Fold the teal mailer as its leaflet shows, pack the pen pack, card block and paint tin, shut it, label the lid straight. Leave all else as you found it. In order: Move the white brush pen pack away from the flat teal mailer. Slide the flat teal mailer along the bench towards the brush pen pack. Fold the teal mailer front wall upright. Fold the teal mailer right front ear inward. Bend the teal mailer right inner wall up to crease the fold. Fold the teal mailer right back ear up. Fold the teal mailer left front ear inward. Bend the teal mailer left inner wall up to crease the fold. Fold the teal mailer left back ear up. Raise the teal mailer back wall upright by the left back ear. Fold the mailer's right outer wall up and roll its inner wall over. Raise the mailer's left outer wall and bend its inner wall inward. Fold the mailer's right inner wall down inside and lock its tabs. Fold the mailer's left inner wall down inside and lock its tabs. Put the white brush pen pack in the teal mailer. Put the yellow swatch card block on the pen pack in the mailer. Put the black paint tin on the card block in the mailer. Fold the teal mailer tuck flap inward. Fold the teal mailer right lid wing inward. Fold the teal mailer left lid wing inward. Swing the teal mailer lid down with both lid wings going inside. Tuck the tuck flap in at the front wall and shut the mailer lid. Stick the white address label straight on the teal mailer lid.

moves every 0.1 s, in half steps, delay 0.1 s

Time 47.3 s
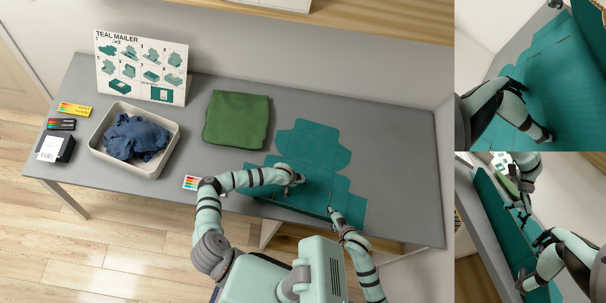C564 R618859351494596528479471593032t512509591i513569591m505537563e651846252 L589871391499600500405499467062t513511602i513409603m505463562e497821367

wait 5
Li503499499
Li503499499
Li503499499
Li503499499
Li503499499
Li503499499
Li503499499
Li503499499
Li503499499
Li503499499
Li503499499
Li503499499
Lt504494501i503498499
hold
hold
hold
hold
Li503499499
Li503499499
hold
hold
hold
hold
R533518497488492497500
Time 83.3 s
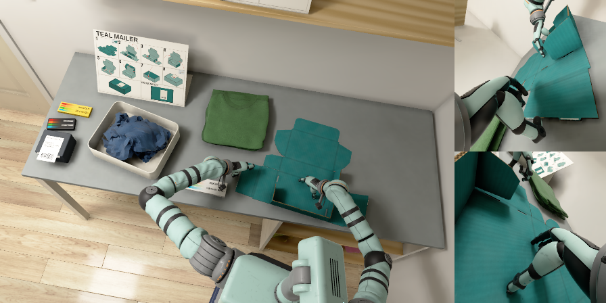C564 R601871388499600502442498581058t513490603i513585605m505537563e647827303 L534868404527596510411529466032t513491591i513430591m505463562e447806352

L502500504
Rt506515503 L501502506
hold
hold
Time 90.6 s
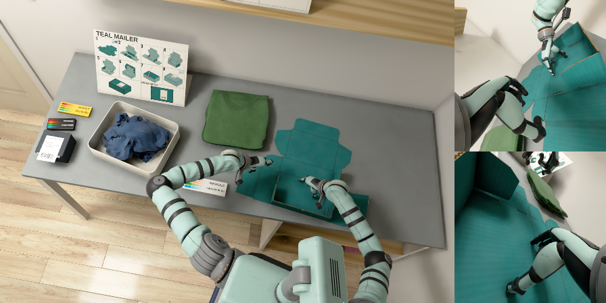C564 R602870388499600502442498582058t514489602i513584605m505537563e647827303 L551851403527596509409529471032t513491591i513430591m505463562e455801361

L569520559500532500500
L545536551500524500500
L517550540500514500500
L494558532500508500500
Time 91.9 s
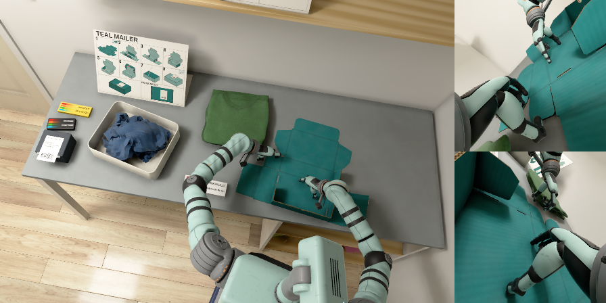C564 R601870388499600502442498582059t513489602i513584605m505537563e647827303 L562868420529596501404529496032t513491591i513430591m505463562e483818367

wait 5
Rt502506502
hold
Rt502507502
hold
Rt502507501 L502500501
hold
Rt502506501
hold
Rt502505501
Rt502505500
hold
hold
Ri501490502
hold
Rt503505501
Rt503506501
Rt503506502i501491502
hold
Rt503507502
hold
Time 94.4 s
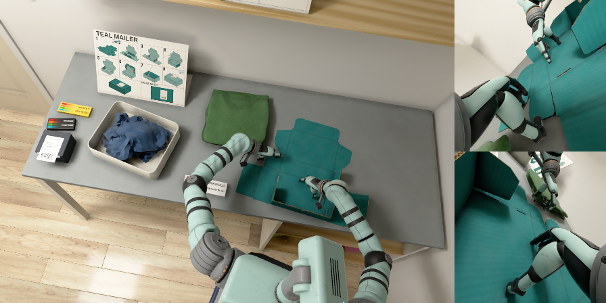C564 R601870388499600502442498581058t514489602i513584605m505537563e647827303 L562868420529596501404529496032t513491591i513430591m505463562e483818367

hold
Ri500492501
hold
Rt502506501
hold
Rt503505501i501491502
Rt503505500 L496486502
Rt503504500i501490502 L486454503
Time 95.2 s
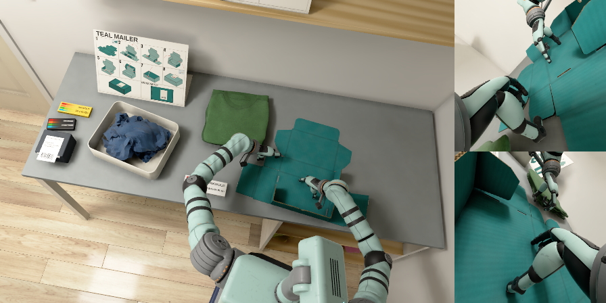C564 R601870388499600501442498581058t514489602i513584605m505537563e647827303 L562867420529596501404529496032t513491591i513430591m505463562e483818367

L471442498500494500500
L454466482500486500500
L446496470498482499500
Rt503505501i501490502 L445516464498482499500e425490468
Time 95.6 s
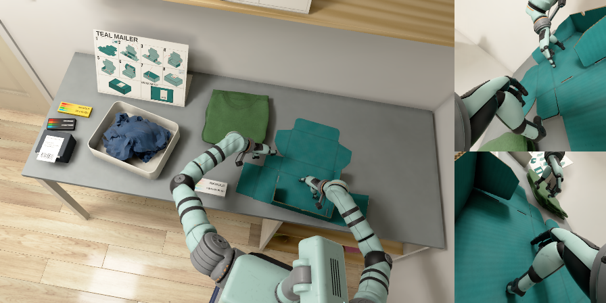C564 R602870388499600502442498581059t514489602i513584605m505537563e647827303 L554859418529596504405529489032t513491591i513430591m505463562e472813366

L446524462498480499500
L446528462498480499500
Rt503506501 L446528462500480500500
L446526462500480500500
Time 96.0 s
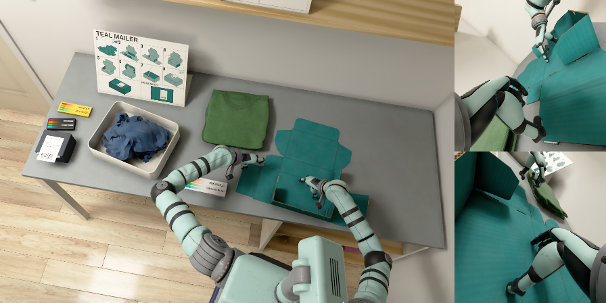C564 R601870388499600502442498581059t514489602i513584605m505537563e647827303 L542864409528596508408529474032t513491591i513430591m505463562e456810358

L456526469498484499500
Rt503506502 L482528484497492501500
Rt503506502 L501526496499498502500
Rt503507502 L507518500
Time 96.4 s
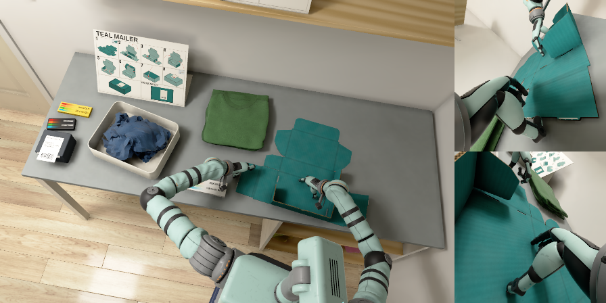C564 R601870388499600502442498581059t514489602i513584605m505537563e647827303 L535870404527596511411529465032t513491591i513430591m505463562e448808352

L507512500
L508506498
L514506497
Rt503506501 L518506498
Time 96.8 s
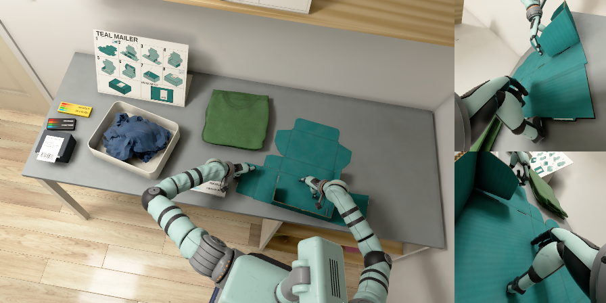C564 R601870388499600502442498581058t513489602i512584605m505537563e647827304 L536872403527596511411529465032t511491591i513430591m505463562e449809352

L518506498
Rt504505501
Rt504505500 Lt505498500
Rt504504500 L513502502t506498500
Ri503490502 L513498502t507497500
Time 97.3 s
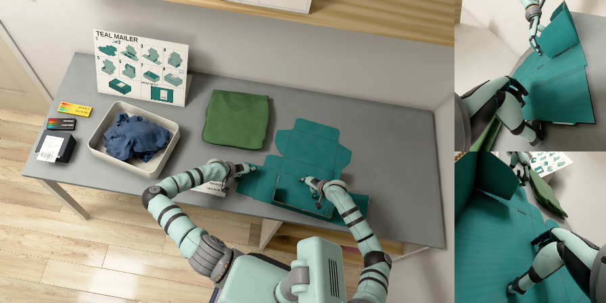C564 R601870388499600502442498582058t513489602i512584605m505537563e647827303 L536871403526596511410528466034t509493591i513430591m505463562e450809353

L512492500
L513486499t508496499
Rt503505501 L513480499t508495499e500484507
L514476500
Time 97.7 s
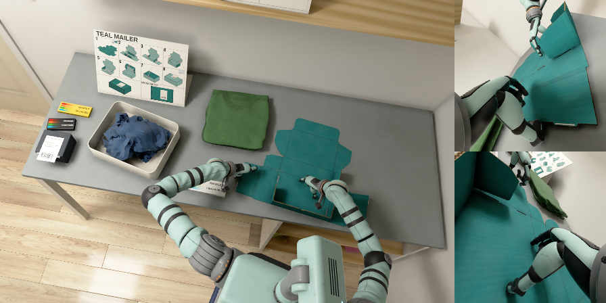C564 R601870388499600502442498582058t514489602i513583605m505537563e647828303 L537870403526596511410528466035t509494592i513430591m505463562e449808353

L518472498t509494498
L522468495t509493497
Rt503506501 L528468494
L536468492t509493497
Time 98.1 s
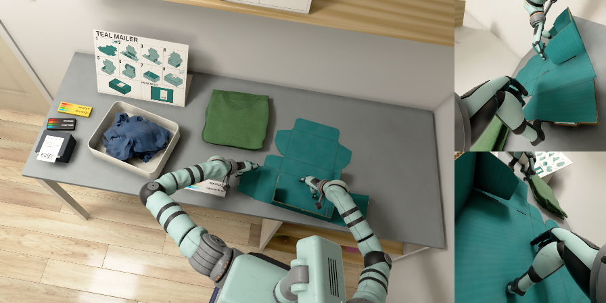C564 R601870388499600502442498582058t514489602i513583605m505537563e647828303 L538864403526596511410528466034t510493592i513430591m505463562e449803355

L540472493
Rt503505501 L543480492t508496498
Ri504491502 L546488492
L540486497t505501500
